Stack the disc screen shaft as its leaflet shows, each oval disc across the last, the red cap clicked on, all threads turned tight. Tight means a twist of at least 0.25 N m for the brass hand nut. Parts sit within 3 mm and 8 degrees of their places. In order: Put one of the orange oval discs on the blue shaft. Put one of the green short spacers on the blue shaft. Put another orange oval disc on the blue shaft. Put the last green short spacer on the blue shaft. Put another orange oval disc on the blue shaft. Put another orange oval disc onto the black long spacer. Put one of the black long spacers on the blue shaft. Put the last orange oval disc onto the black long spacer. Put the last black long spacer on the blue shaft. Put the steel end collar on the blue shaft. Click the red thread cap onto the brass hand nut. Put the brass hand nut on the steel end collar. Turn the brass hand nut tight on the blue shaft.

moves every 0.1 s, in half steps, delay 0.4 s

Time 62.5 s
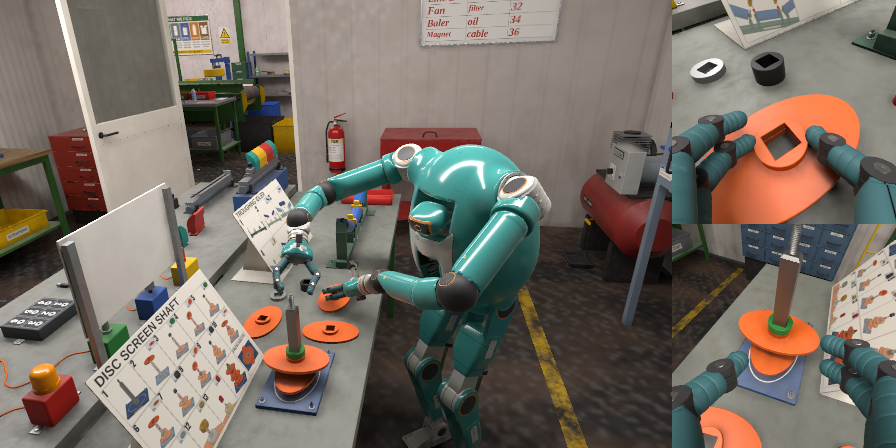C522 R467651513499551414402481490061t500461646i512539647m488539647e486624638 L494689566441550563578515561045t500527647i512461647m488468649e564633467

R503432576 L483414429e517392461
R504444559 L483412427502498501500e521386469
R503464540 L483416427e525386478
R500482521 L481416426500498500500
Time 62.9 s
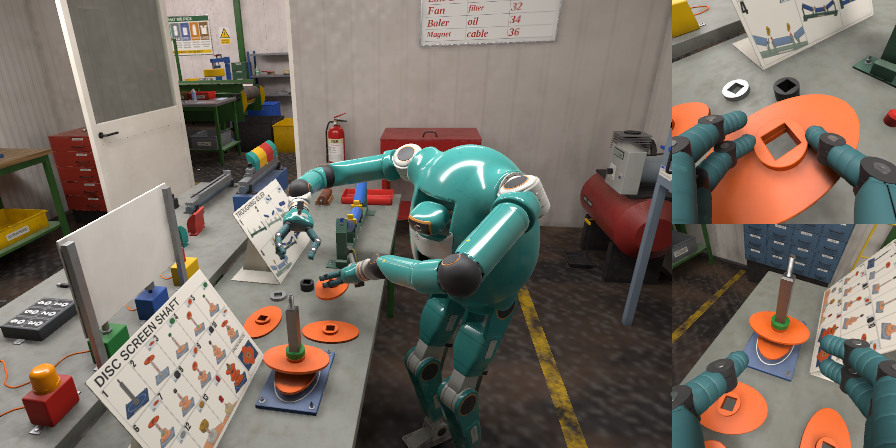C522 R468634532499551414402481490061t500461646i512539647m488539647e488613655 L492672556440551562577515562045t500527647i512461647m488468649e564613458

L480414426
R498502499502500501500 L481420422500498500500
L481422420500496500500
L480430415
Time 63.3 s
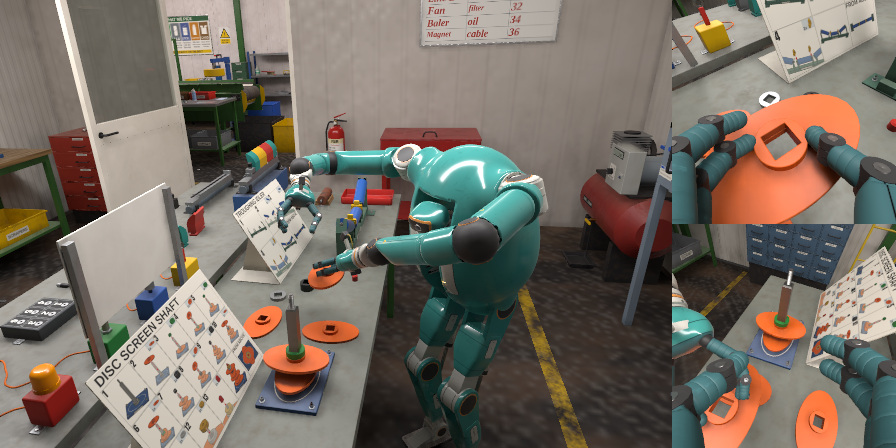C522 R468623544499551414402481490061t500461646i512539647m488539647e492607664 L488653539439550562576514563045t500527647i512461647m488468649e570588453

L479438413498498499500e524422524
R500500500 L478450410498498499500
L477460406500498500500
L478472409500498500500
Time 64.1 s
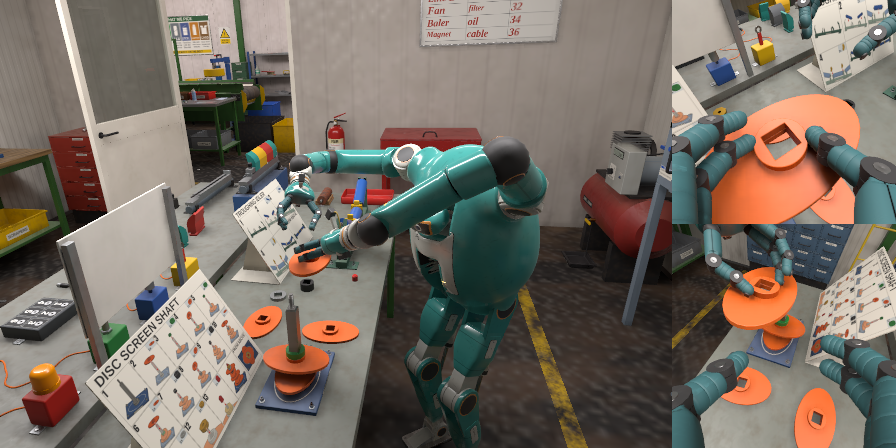C522 R468623544499551414402481489061t500461646i512539647m488539647e491607663 L479625502437550560574514566045t500527647i512461647m488468649e580557459

L482506424
L490514454
L494520477
L496514493
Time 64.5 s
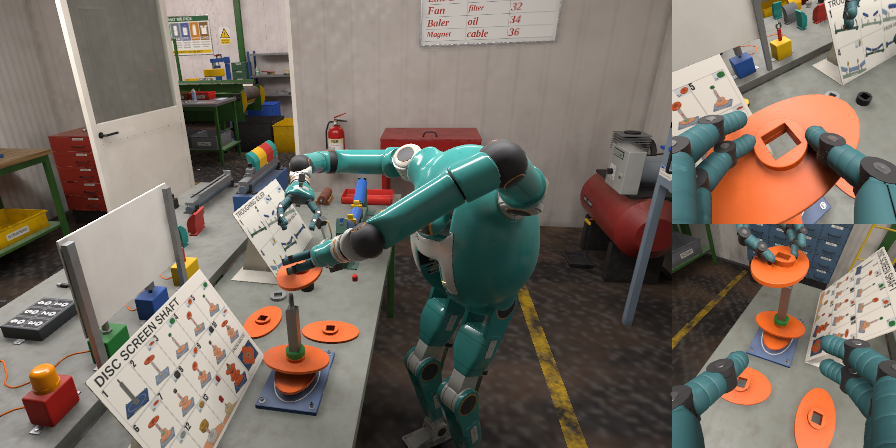C522 R468623544499552414402481490061t500461646i512539647m488539647e491607663 L474624480437550559574514566045t500527647i512461647m488468649e576562458

L499504498499498502500
hold
L502500501
hold
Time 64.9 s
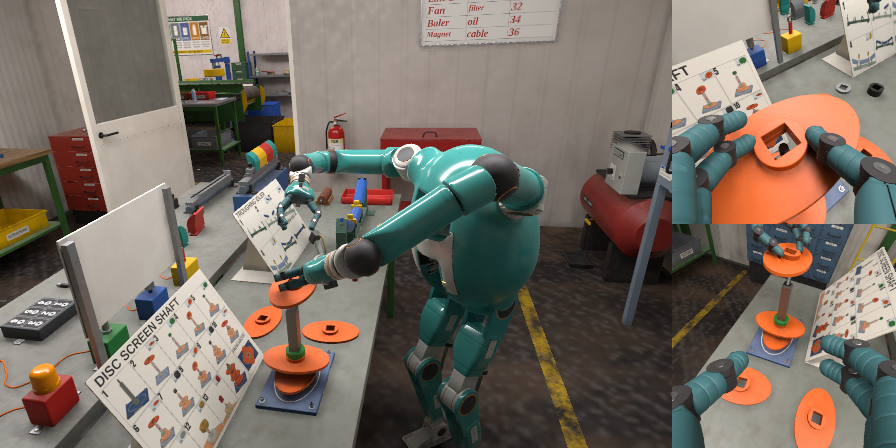C522 R468623544499552414402481490061t500461646i512539647m488539647e491607663 L472627471437550559573514567045t500527647i512461647m488468649e574566457

L499500502
L493504509
L489512518
L492526512
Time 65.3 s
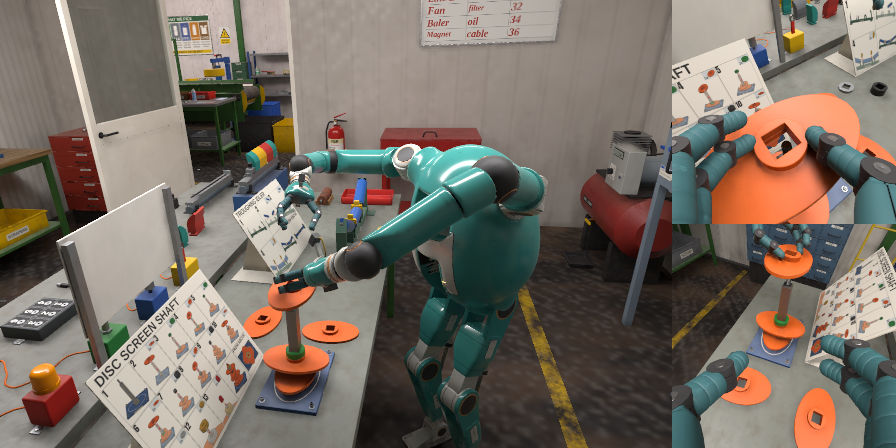C522 R468623544499552414402481489061t500461646i512539647m488539647e492607663 L472628471436550558573515567045t500527647i512461647m488468649e575566457

L498536506499498502500
L500538500
L501536498
L500530500
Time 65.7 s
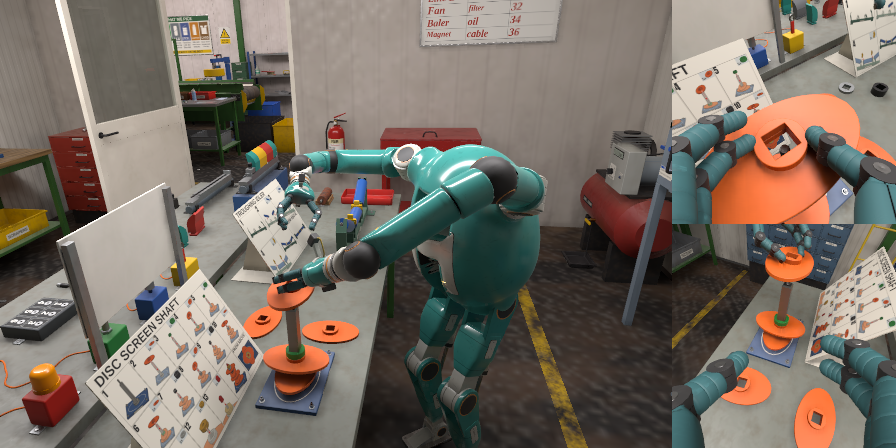C522 R468623544499552414402481490061t500461646i512539647m488539647e492607663 L471629473436550558573515567045t500527647i512461647m488468649e573568457

L499526502
R500500500 L500522500
L501526498
L500532500
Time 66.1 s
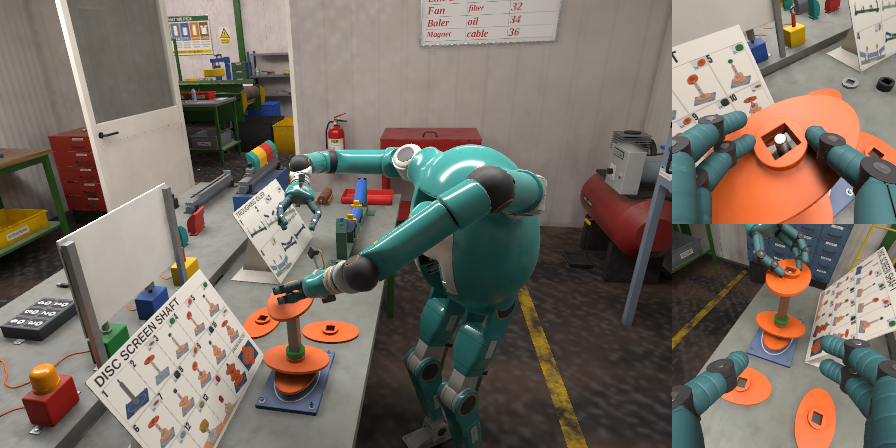C522 R468623544499552414402481489061t500461646i512539647m488539647e491607663 L471638473435550558572515568045t500527647i512461647m488468649e572573456

L500544500
L500552500
L500560500
L500564500
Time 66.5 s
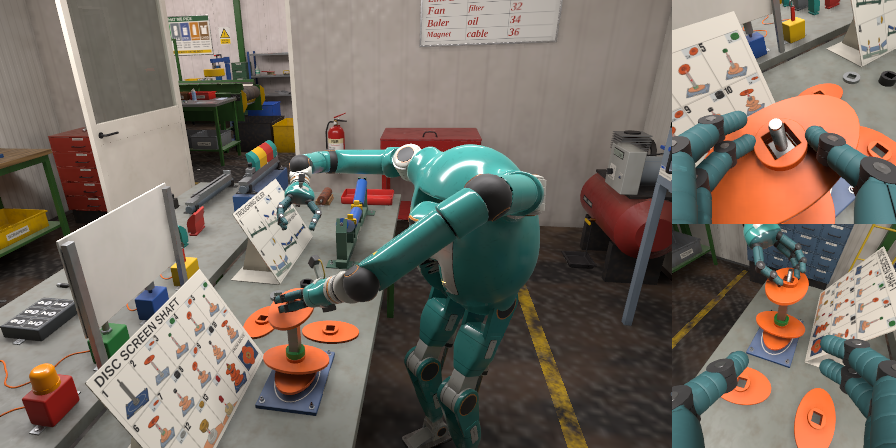C522 R468623544499552414402481490061t500461646i512539647m488539647e491607663 L471643473435550558572515568045t500527647i512461647m488468649e571577455

L500564500
L500560500
L502552501
L502540501
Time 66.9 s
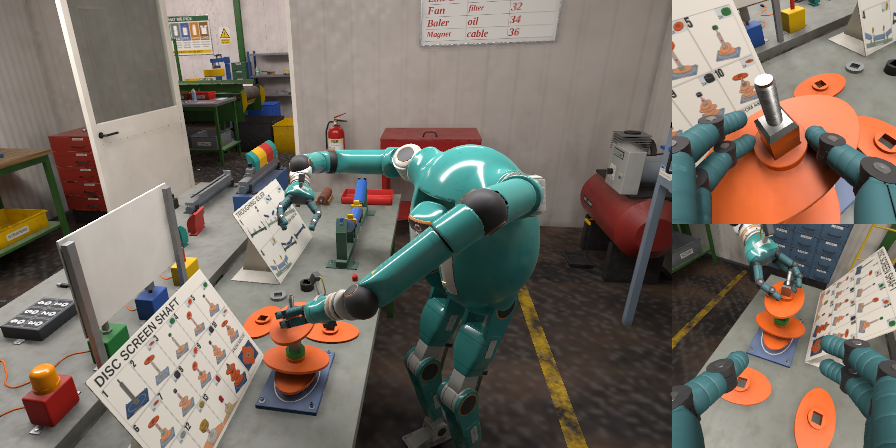C522 R468623544499552414402481490061t500461646i512539647m488539647e491607663 L471656474435550558572515568045t500527647i512461647m488468649e569586454

L500526500
L500514500
hold
hold
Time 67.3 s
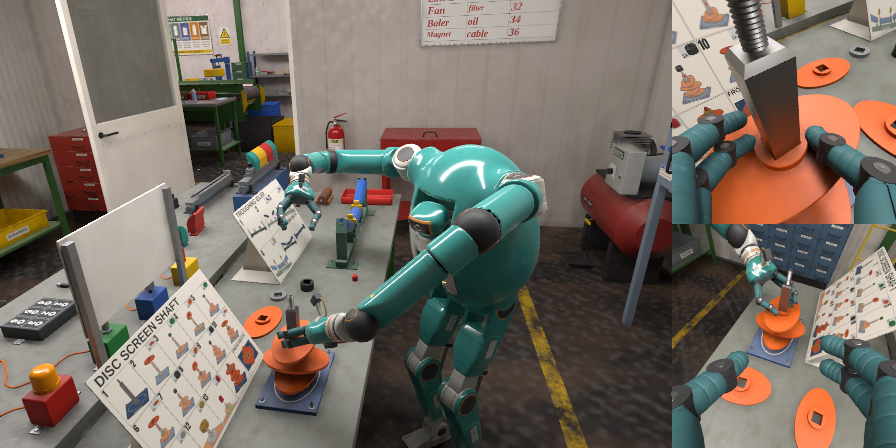C522 R468623544499552414402481489061t500461646i512539647m488539647e491607663 L471668474435550558572515568045t500527647i512461647m488468649e567595455

hold
hold
R502512521 Lt500495499m500507499
R504524545 L502500499t500501500m500501500
R507536571507502496500 L502500499t500502500i500498500m500498500
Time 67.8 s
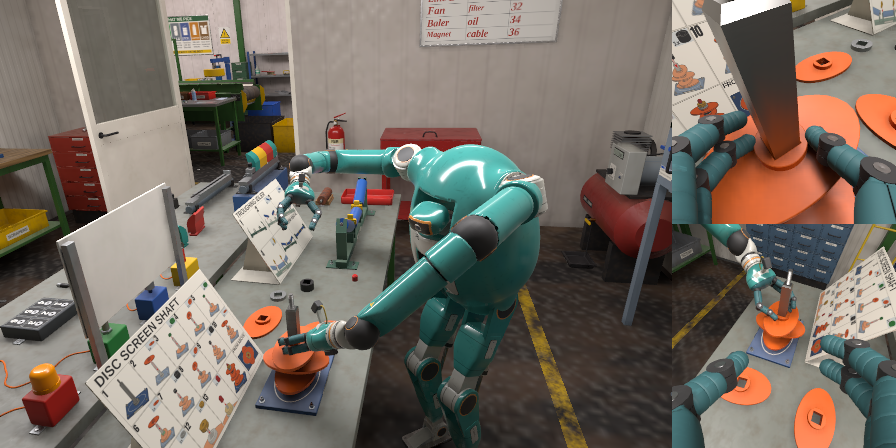C522 R468623544499552414402481489061t500461646i512539647m488539647e491607663 L471670474435549558572515568045t500527647i512461647m488468649e567597455

R510544590517506492500 L504498495t500503500i500497500m500498500
R513542599524508488500 L514494487t500504500i500495500m500497500
R513536599527510485500 L525488478t500512499i500492500m500493499e516480488
R515524594527510485500 L533480470t500512499m500494498
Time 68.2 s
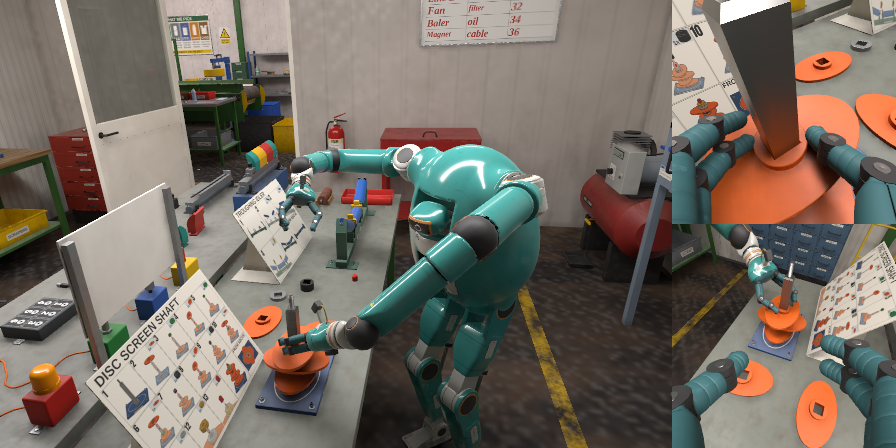C522 R469628553499553415402483490061t500461646i512539647m488539647e496607671 L471670474435549558572515568047t500528647i512461647m488466649e567596455

R517512588523508486500 L535478471t500508499i500497500m500497498
R517498580518506488500 L537480481500500500500i500502500
R518488569515504492500 L535484500500498500500t500500499i500505499
R516486561510502494500 L531488523500494500500i500507500m500501500
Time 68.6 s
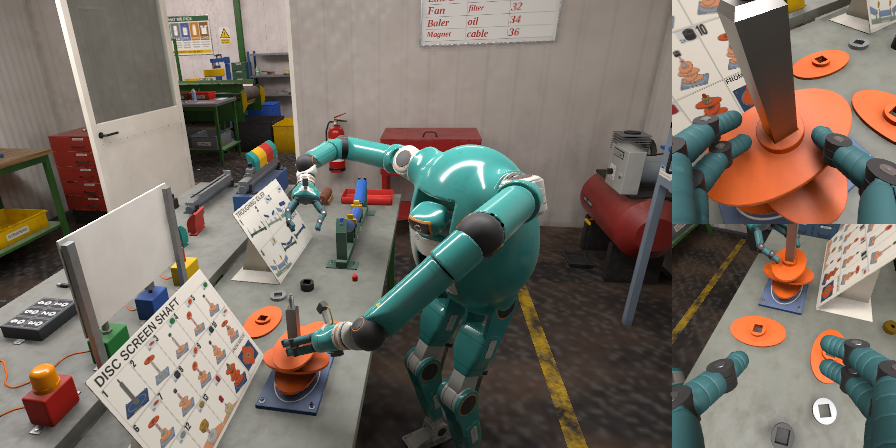C522 R472636575499568427400494495061t500461646i512539647m488539647e507594683 L476668469435550558572515568063t500538646i512454647m488461648e570593452

R514492552505500495500 L522492546500492500500t500499500i500506500
R507512540 L518496569501490498500
R499532527498500499500 L517502586501488498500
R492552512496498501500 L516510590500486500500
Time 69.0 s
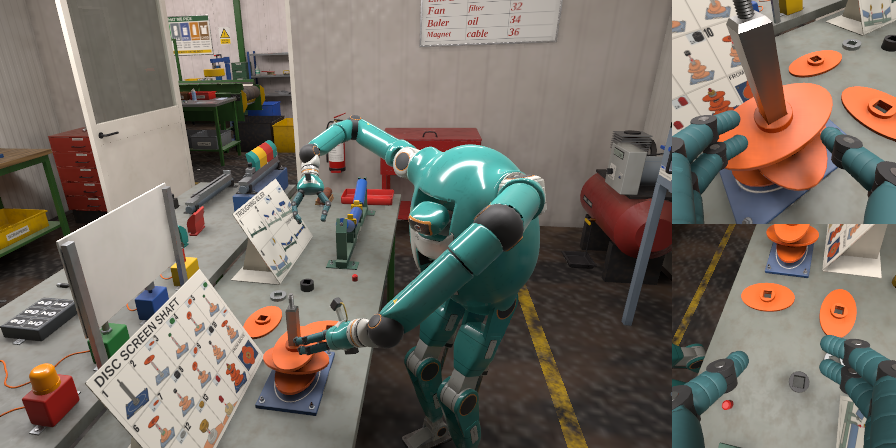C522 R476635591501576435400501499061t500461646i512539647m488539647e519575687 L483664469433549556570516570064t500540645i512457646m488461647e578587448

R491562502493496502500 L515518585500486500500i500501500
R489566495489494503500 L516522577501488498500
R486564492486494504500 L514522566501490498500
R486566490484494506500 L514524562500490500500
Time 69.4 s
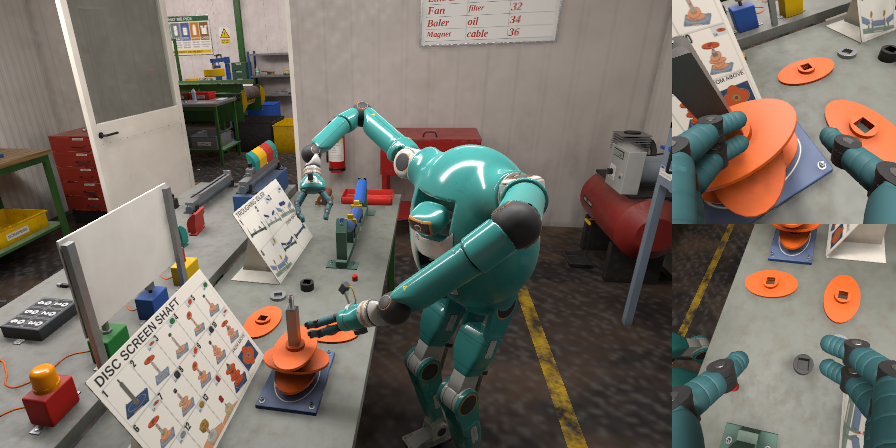C522 R476641597502575434400501498061t500461646i512539647m488539647e522570687 L487665486429550550563516576061t500539646i512461647m488462647e585589444

R485572487481492507500 L511526563500488500500
R482590484476490510500 L512534574502486501500
R478602481471488513500 L513540579501486502500e507624540
R482598484474490511500e504654495 L511544563499488502500
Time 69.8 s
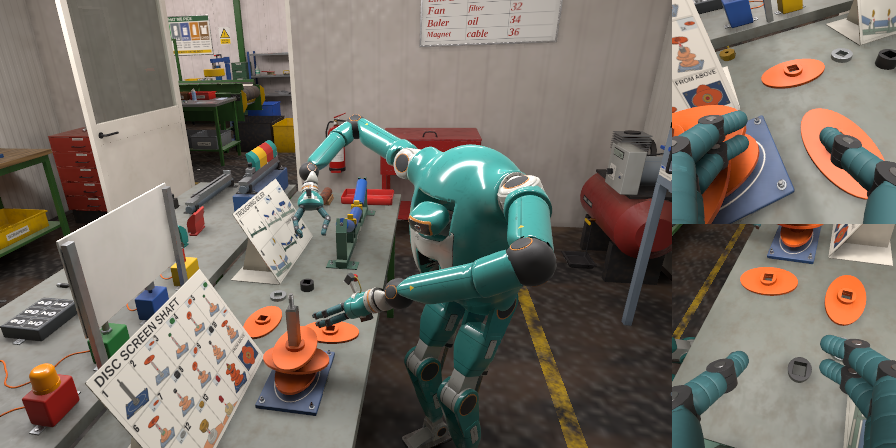C522 R474655596504568427400498493061t500461646i512539647m488539647e517584689 L490670502425551543557515581061t500539646i512461647m488462647e593611442

R486584490481494509500e513630489 L506544543500492500500
R493564496490496506500 L504544524502496501500
R497542497 L502538509
R500520500 L501522502
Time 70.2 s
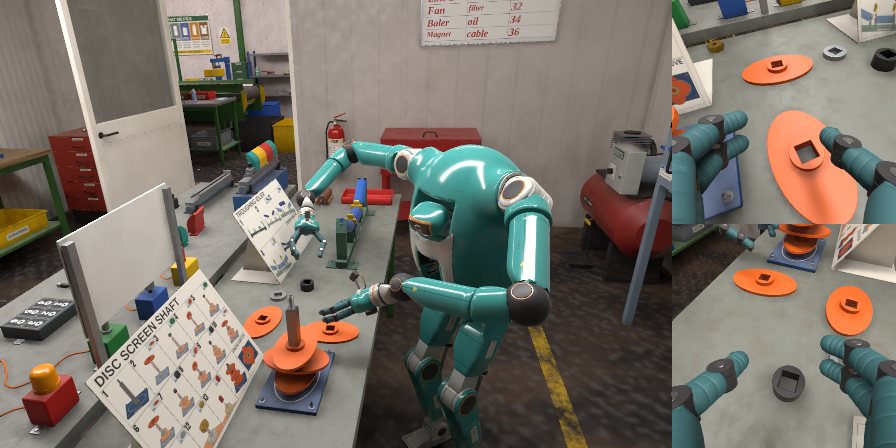C522 R470676592506553416402488486061t500461646i512539647m488539647e514613689 L492678517421550536549515586061t500539646i512461647m488462647e595636449

R500506500
R500500500
hold
R501504498 L498504501
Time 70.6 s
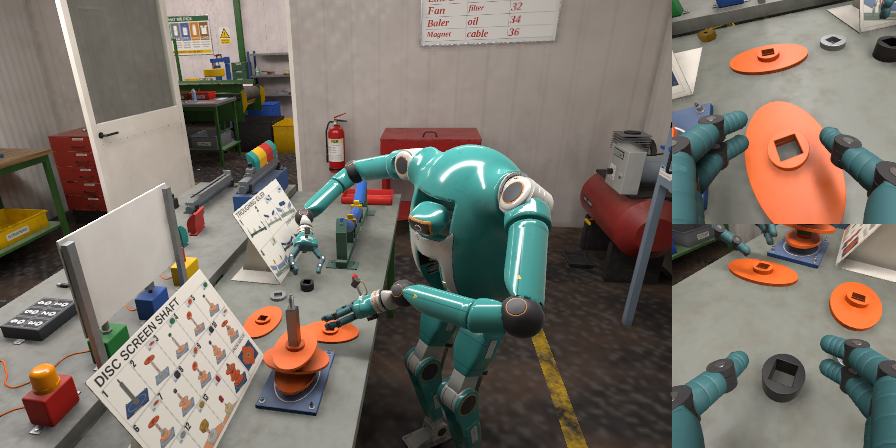C522 R469686591506550413402486484061t500461646i512539647m488539647e516625687 L493686520421550535547514587061t500539646i512461647m488462647e596644453

R498516491 L491516504
R496528486500502500500 L486528506498500499500
R497534489 L488532507
R498532493 L493530504
R499528496 L497528503
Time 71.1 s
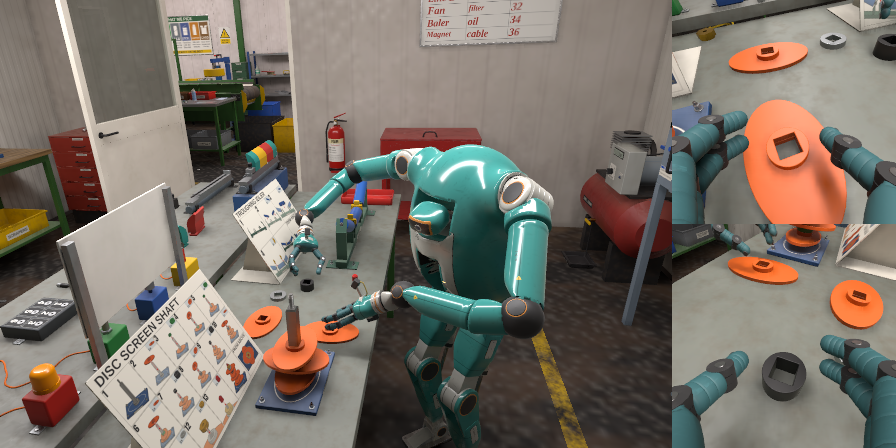C522 R469687591506550414402485484061t500461646i512539647m488539647e515627686 L492686520421550535547514587061t500539646i512461647m488462647e595645454

R501520498 L500522500500498500500
R500510500
R500504500 L501508498
Lt500501500
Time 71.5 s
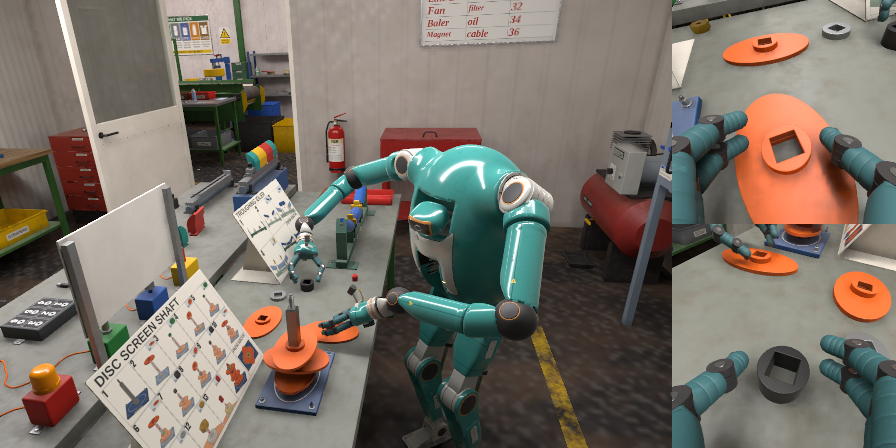C522 R469694588506550414402486485061t500461646i512539647m488539647e515632683 L490693522421550535547515587061t500539646i512461647m488462647e594649457

hold
Lt500502500
hold
R498498499
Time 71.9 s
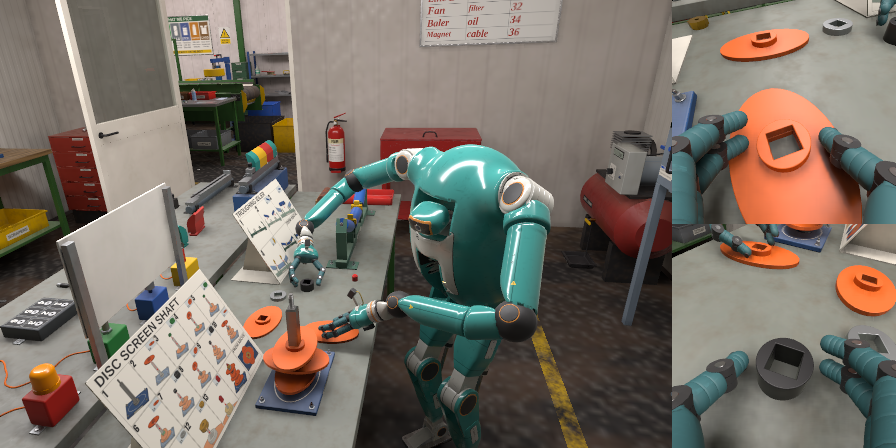C522 R469696588506550414402485485061t500461646i512539647m488539647e515633683 L490694522420550535547514587060t500538645i512461647m488462647e595650458

hold
Lt500503500
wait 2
Rt500510500m500488500
hold
Rt500509500m500488500 Lt500503501
Rm500491500
Rt500505500m500488499
Rt500507499m500488498
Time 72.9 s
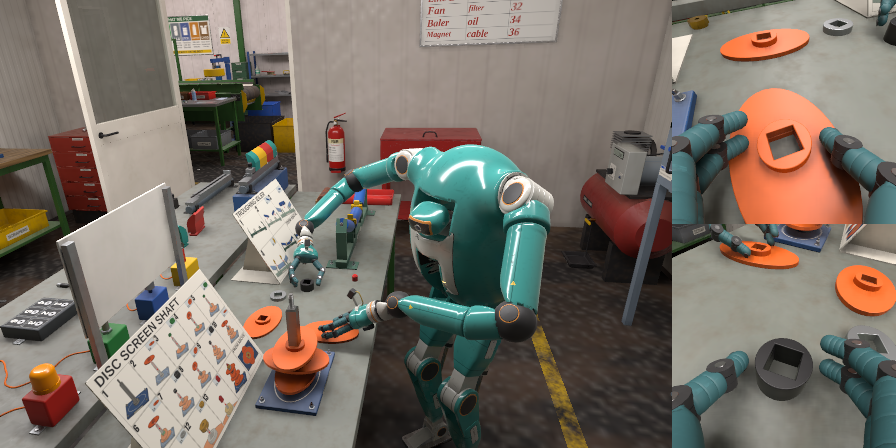C522 R469696588506550414402485485055t500465646i512539647m488534647e515633683 L490694522420550535547514587061t500539645i512461647m488462647e595650458

Rt500510498
Rt500512497
Rt500514496
Rt500515495
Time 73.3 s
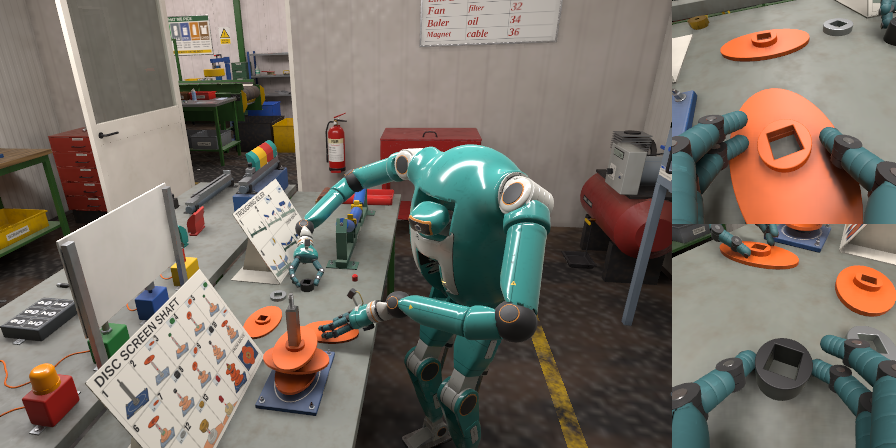C522 R469695588506550414402485485048t500468646i512539647m488528648e515633683 L490694522420550535547514587061t500539646i512461647m488462647e595650458

hold
hold
hold
hold
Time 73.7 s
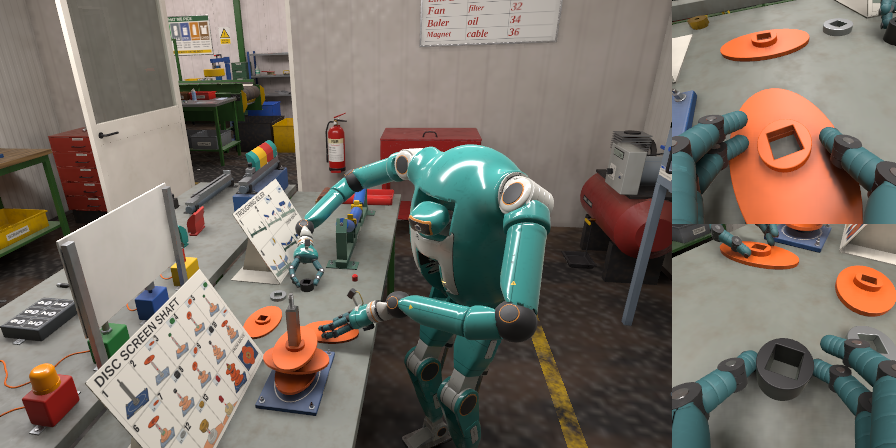C522 R469695588506550414402485485046t500471645i512539647m488530648e515633683 L490694522420550535547514587061t500539646i512461647m488462647e595650458

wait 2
Lt500499500m500512500
Lt500484500
Lm500512500
Lm500510499
Lt500491499m500513498
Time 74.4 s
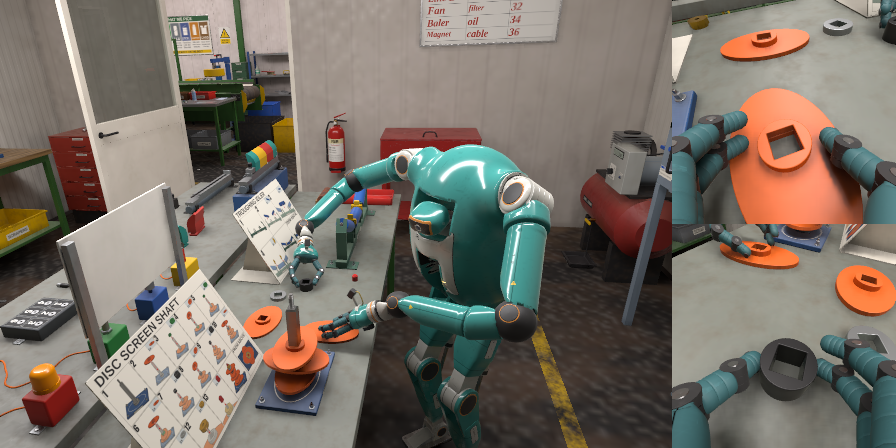C522 R469696588506550414402485485045t500473644i512539647m488532648e515633683 L490694522420550535547514587061t500539646i512461647m488462647e595650457

Lt500491499
hold
hold
hold
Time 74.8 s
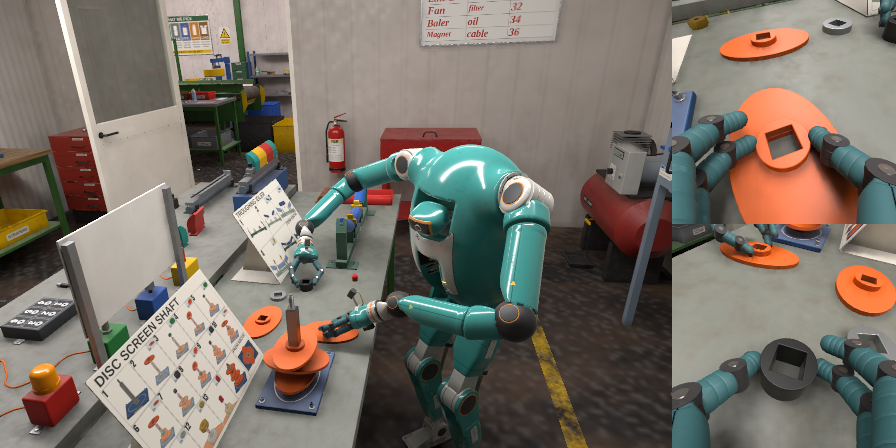C522 R469695588506550414402485485045t500473644i512539647m488532648e515633683 L490695522420550534547515587046t500529646i512461647m488470648e595650458

R500480500
R501456496
R499442487
R501434475e484452506
R501424452
R501416432
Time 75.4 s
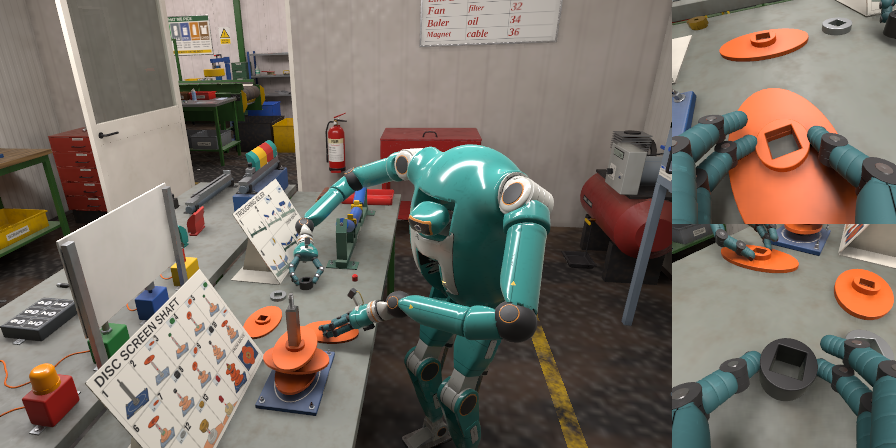C522 R469691588505550414402485485045t500473644i512539647m488532648e515630684 L490695522420550535547515587046t500529647i512461647m488470648e595650458

R502414420500500500500
R501414415499502502500
R501418415
R501416415500502500500
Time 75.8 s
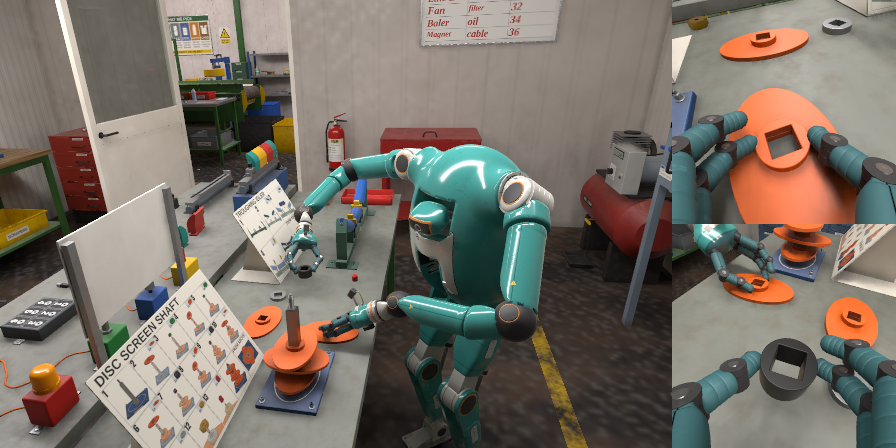C522 R469674578505550414402485485044t500473644i512539647m488532648e510620683 L490695522420550534547515587046t500529647i512461647m488470648e595650458

R501418417
R499416415500502500500e453456445
R502422411
R501426407499502502500
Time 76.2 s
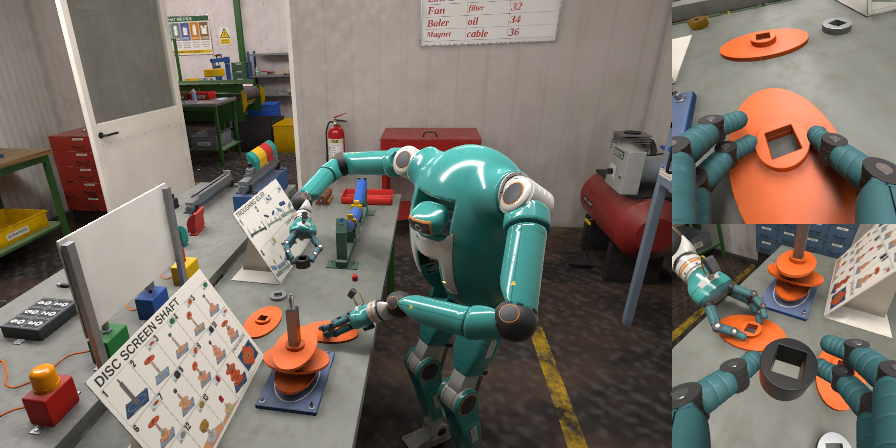C522 R469656559504550413402484487044t500473644i512539647m488532648e500612675 L490695522420550534547515587046t500529647i512461647m488470648e595650458

R500432404
R499440400500502500500
R500450396500502500500
R501460392
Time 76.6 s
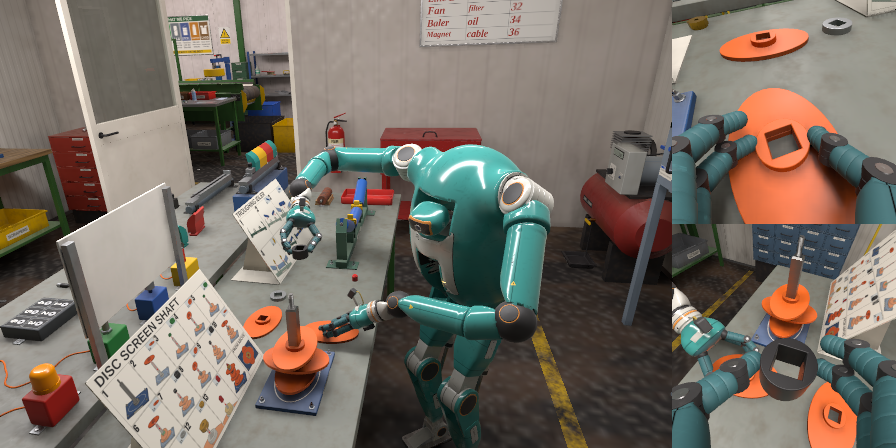C522 R469638539503550413402484488044t500473644i512539647m488532648e490604661 L490695522420550534547515587046t500529647i512461647m488470648e595650458

R500474390499502502500
R499486387499504502500e485488392
R499496385e494492388
R502500384e502500384
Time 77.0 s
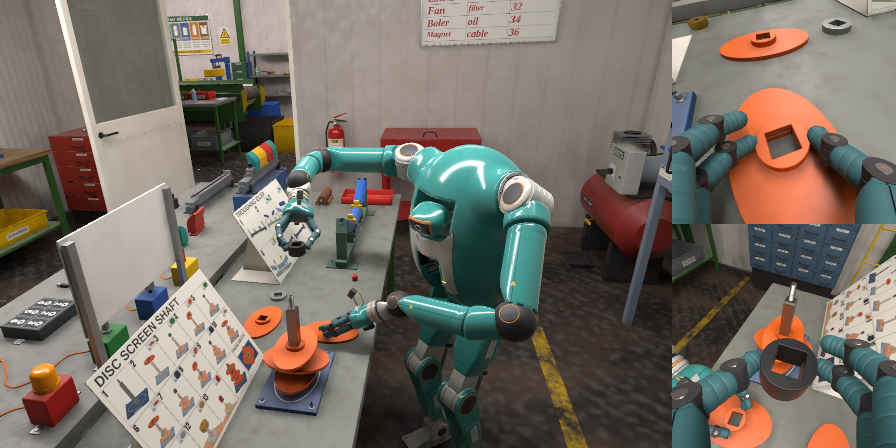C522 R469627516502550413402484489044t500473644i512539647m488532648e482600640 L490695522420550534547515587046t500529647i512461647m488470648e595650458

R500506396e509504396
R499508415
R496514447
R497522474
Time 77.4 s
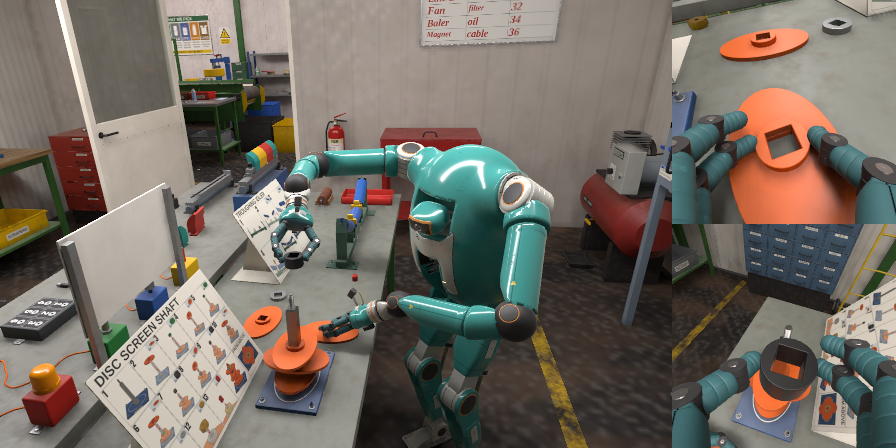C522 R470625491500550413402483490044t500473644i512539647m488532648e481599615 L490695522420550534547515587046t500529647i512461647m488470648e595650458

hold
R499506498500502500500
hold
hold
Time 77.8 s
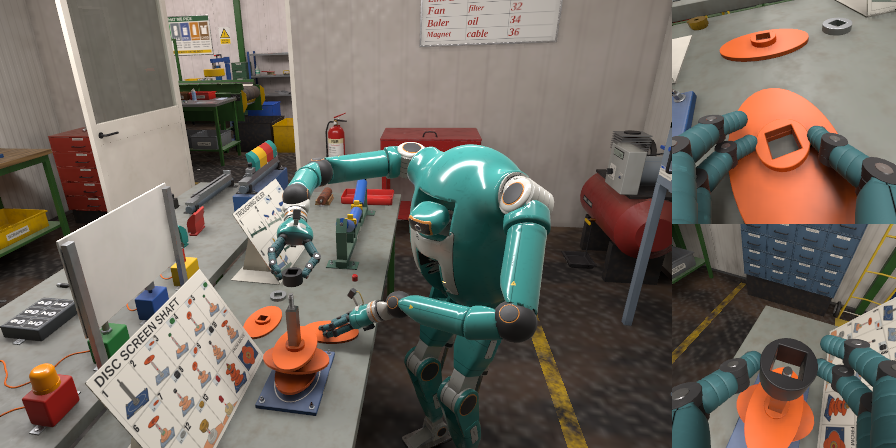C522 R470628478500550413402482490044t500473644i512539647m488532648e483601602 L490695522420550534547515587046t500529647i512461647m488470648e595650458

R495504488
R490508478
R495522482501500502500
R498534493
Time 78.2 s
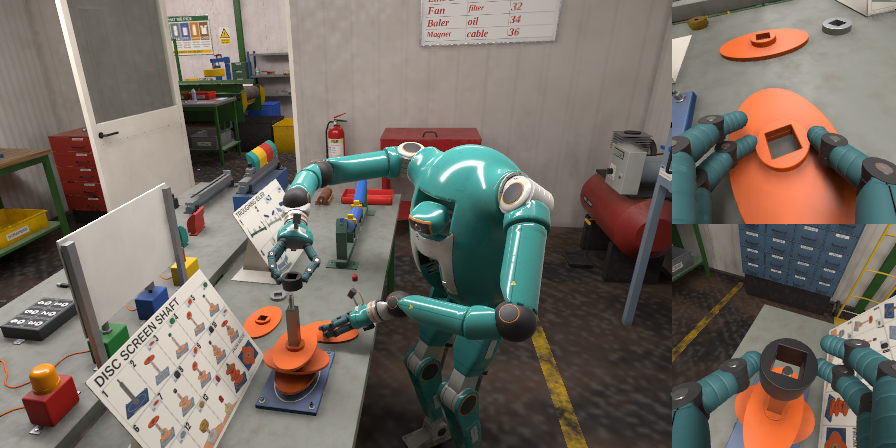C522 R470629478499550413402482491044t500473644i512539647m488532648e483601602 L490695522420550535547515587046t500529647i512461647m488470648e595650458

R498540499
R498540501501500502500
R498536499
R501528498
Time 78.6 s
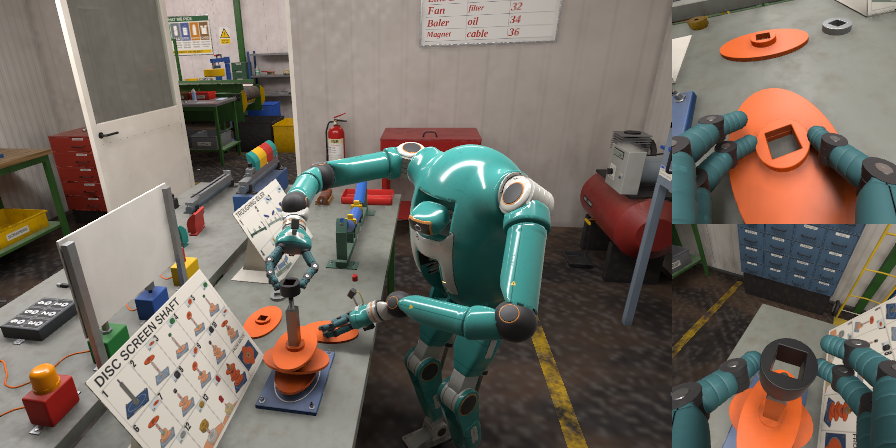C522 R469633475499550414402481491044t500473644i512539647m488532648e484604598 L490695522420550535547515587046t500529647i512461647m488470648e595650458

R500526500
R498528499
R498540499
R498554499e505524497
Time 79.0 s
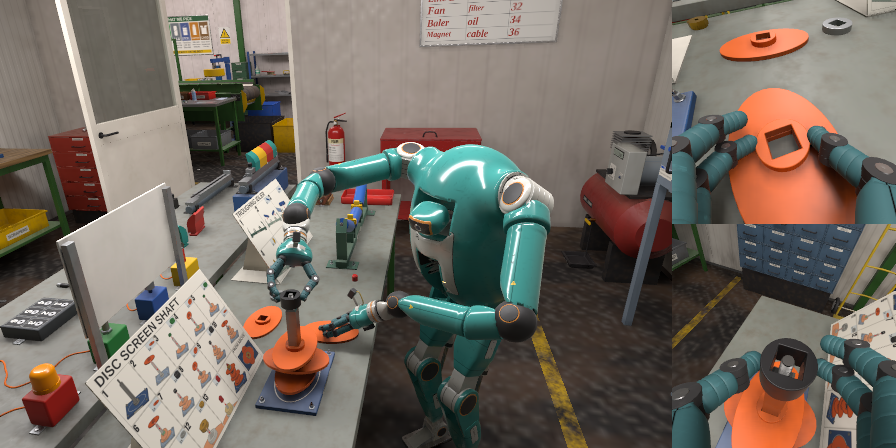C522 R469641475498551414402480490044t500473644i512539647m488532648e485608598 L490695522420550535547515587046t500529647i512461647m488470648e595650458

R498562499
R498566499
R496566499
R496556499
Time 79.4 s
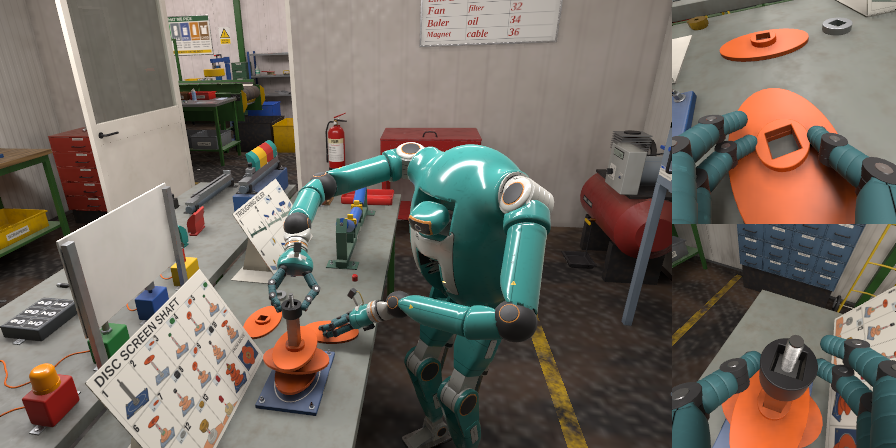C522 R469648475498551414402480490044t500473644i512539647m488532648e485612598 L490695522420550534547515587046t500529647i512461647m488470648e595650458

R498542499
R496530499
R498516499
R498506499
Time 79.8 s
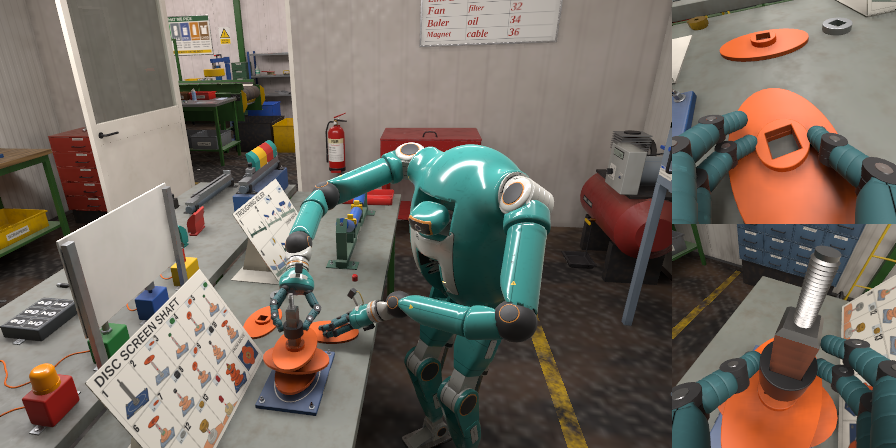C522 R469663475498551414402480490044t500473644i512539647m488531648e488621596 L490695522420550534547515587046t500529647i512461647m488470648e595650458

hold
hold
Rt500499501m500493499
R498500501t500499500m500499500
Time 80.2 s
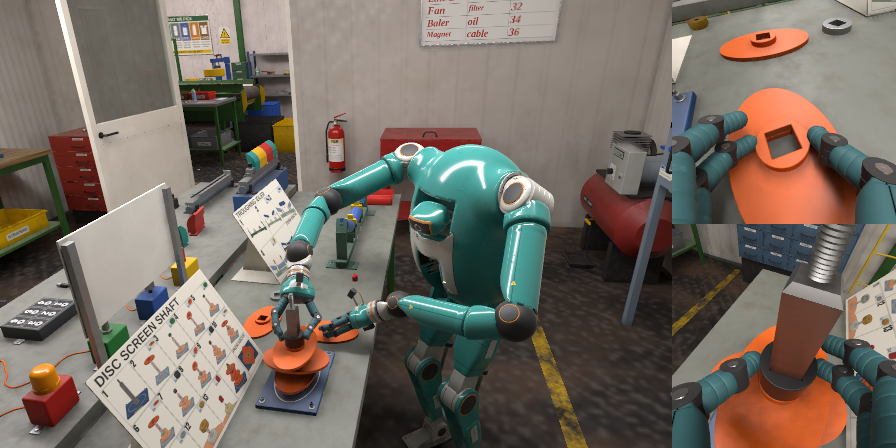C522 R469667475498551414402480490045t500473644i512539647m488531648e489624596 L490695522420550534547515587046t500529647i512461647m488470648e595650458

Rt500499500i500502500m500502500
R498498506t500499499i500503500m500503500
R496494520t500498500i500505500m500505500
R496488534t500492500i500506500m500509499
R496482545t500491501i500503500m500506499e480478548
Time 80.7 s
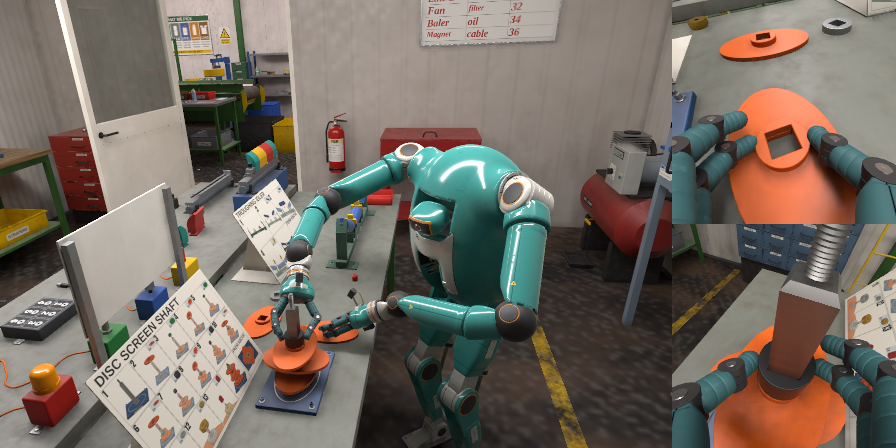C522 R469667475498551414402480490048t500470645i512539647m488532648e489624596 L490695522420550535547515587046t500529647i512461647m488470648e595650458

R495478553501500498500i500499500
R494472567501506498500i500496500m500500499
R492468579501510498500i500495500 L499502496
R489456588501512496500i500496500 L499486496
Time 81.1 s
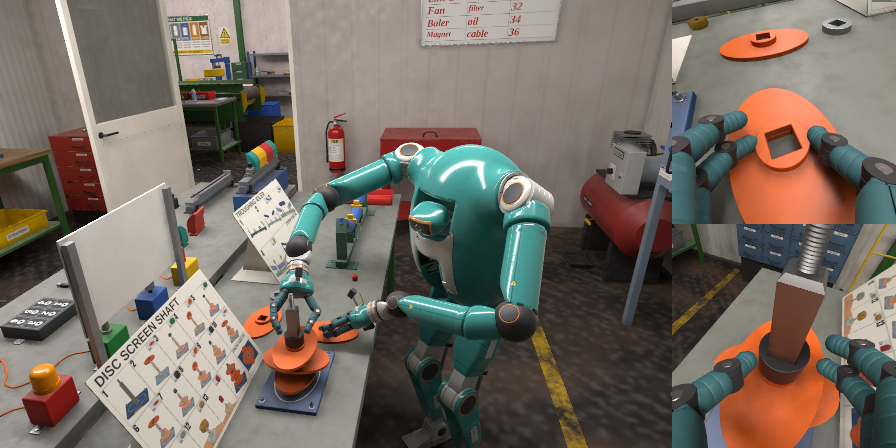C522 R468664482498551414402480490060t500464645i512544647m488539648e486621603 L490695522420550534547515587046t500529647i512461647m488470648e595650458

R489452599501516496500 L499464496
R490448601501518496500 L499442498e488462478
R489448603502518494500 L497430495500502500500
R488448602502518494500 L496414486
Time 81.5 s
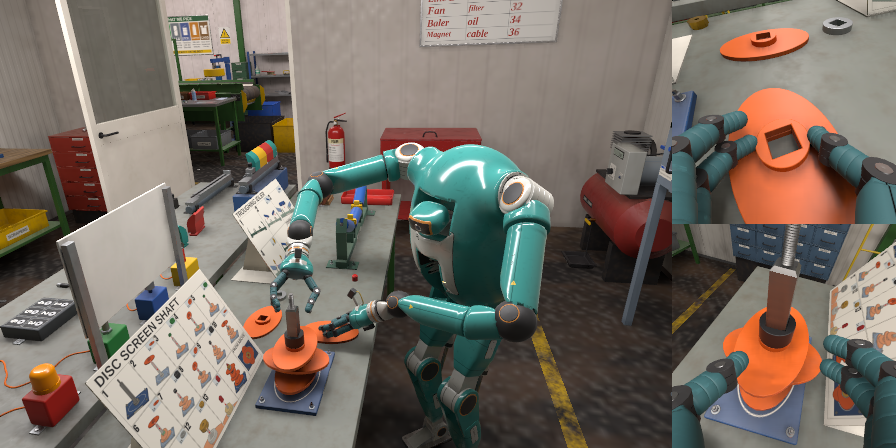C522 R466658496494551414402481496062t500461646i512540647m488539647e482616616 L490694522421550534547515587046t500529647i512461647m488470648e595650458

R488450602502520494500 L493400479500502500500
R489450599502520494500e527452587 L492394477e485412465
R488450601502522494500e534446585 L491392474500502500500e486404467
R488452601502522494500e543446583 L491394474500504500500e493402473
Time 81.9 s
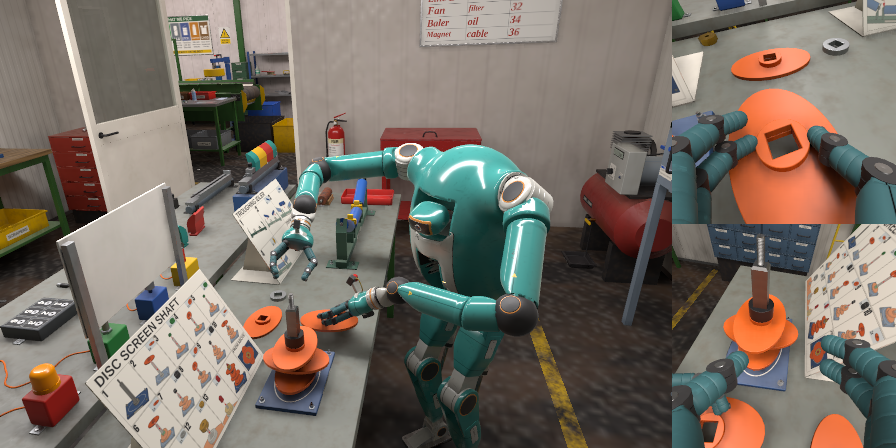C522 R463645521482552417402485511061t500461646i512539647m488539647e483607644 L489678520421550534547515587046t500529647i512461647m488470648e592639451

R487458604502524494500e550446581 L489394472502504501500e498402477
R486462606504524495500 L488398468502504501500e503406482
R486470606504524493500 L487412465e508414488
R486468608502524494500 L486420461500502500500
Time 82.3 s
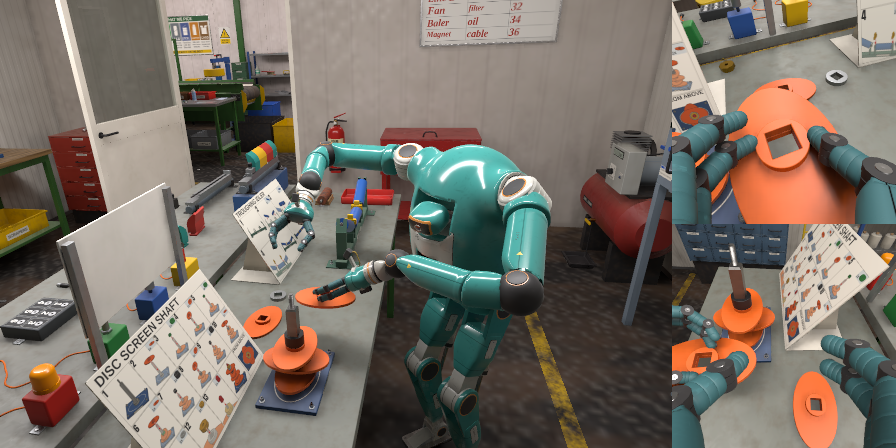C522 R460634544471554421405488528061t500461646i512539647m488539647e491596663 L488655514421550536549515586046t500529647i512461647m488470648e589619444

R486474608502526494500 L485436458500502500500
R486484608502526492500 L483450451500502500500
R485486610502526494500 L480456446500502500500
R485490612504528495500 L479468442500502500500
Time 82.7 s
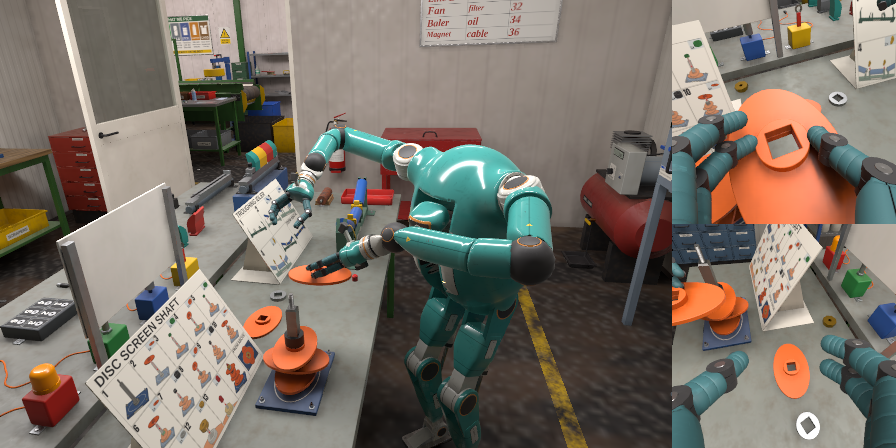C522 R456625568459557429411492545061t500461646i512539647m488539647e506583679 L485634507422550538550515585046t500529647i512461647m488470648e591599441

R487496613504528493500 L480480440
R485500612502528492500 L475492428500502500500
R483498612502528494500e571468514 L471500419
R483500610502528494500 L472504421499502502500
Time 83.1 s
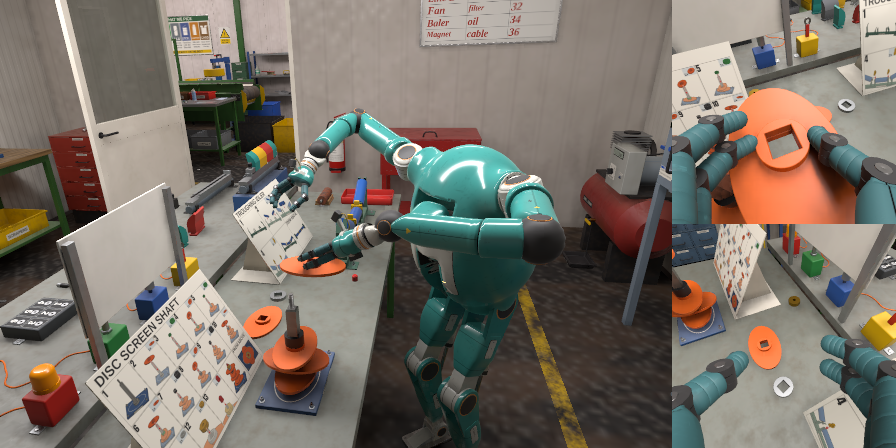C522 R453622593447560439422495562061t500461646i512539647m488539647e524571689 L481625495422550539552515584046t500529647i512461647m488470648e593591441

R485500612502528492500 L475506433499502502500
R485500612502528492500 L485514458
R485500612504528495500 L493520479500500500500
R485502612504528495500 L496514493
